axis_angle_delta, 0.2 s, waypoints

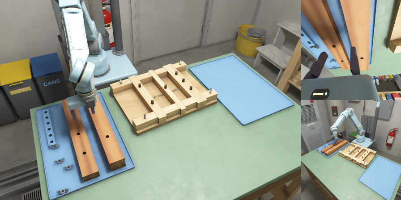R 529 -122 117, 0 0 -100, -1 100 0, 62. Base. Camera 1234 -187 821, -66 30 -69, 41 91 0

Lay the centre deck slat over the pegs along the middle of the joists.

position: 0.9 -3.3 -1.9; rotation: -0.80 -0.08 -0.60 0.5
base: 0.0 0.1 0.0
